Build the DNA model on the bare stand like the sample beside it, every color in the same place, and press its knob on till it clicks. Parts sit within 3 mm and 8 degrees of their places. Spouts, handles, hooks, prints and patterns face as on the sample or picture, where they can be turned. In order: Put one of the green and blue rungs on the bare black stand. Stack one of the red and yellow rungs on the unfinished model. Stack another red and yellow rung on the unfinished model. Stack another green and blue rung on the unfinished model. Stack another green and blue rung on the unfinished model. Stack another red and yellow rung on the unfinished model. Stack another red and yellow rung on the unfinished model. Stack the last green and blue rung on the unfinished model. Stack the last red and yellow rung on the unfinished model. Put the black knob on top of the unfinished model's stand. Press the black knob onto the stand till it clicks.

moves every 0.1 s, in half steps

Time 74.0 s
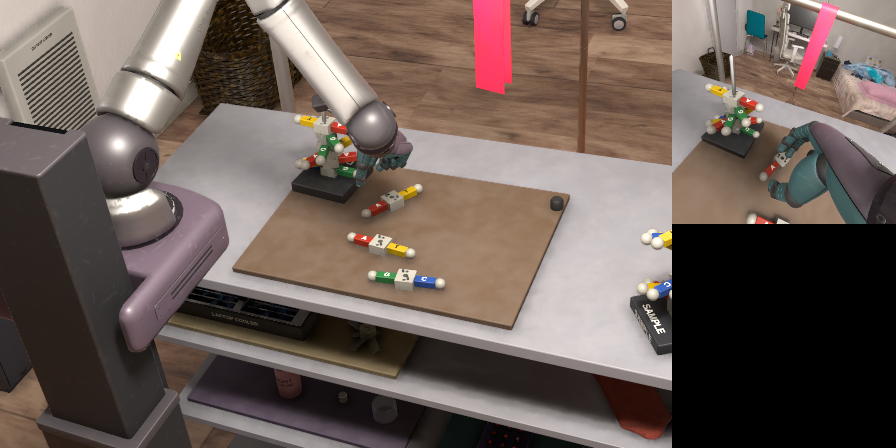C538 R485770621470594519553499585041t515519624i524575625m506575625r490540566l478539559e445647599

R511574380494500493500e558564500
R508576398494500493500
R507564426
R503540456
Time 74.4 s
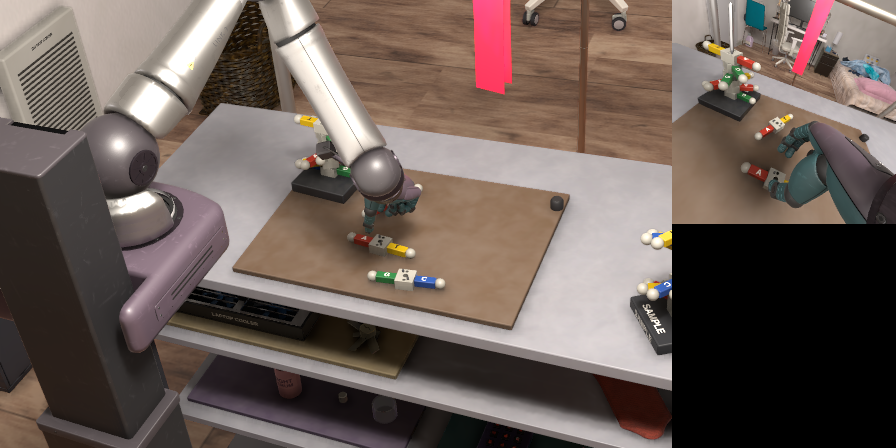C538 R487782606473595516553500585041t515519624i524575625m506575625r490540566l478539559e454657599

hold
hold
hold
hold
R500520500
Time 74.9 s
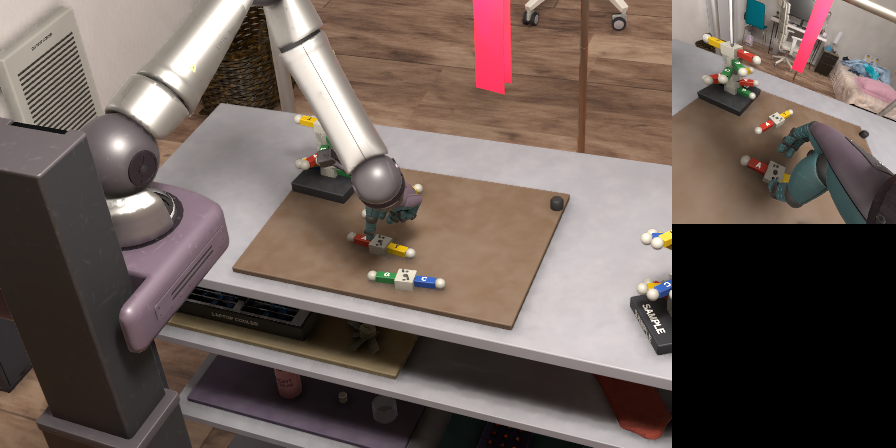C538 R487783604473595516552500585041t515519624i524575625m506575625r490540566l478539559e456659599

R500540500
R498552499
R498548499t500505500i500495500m500495500
R498534499
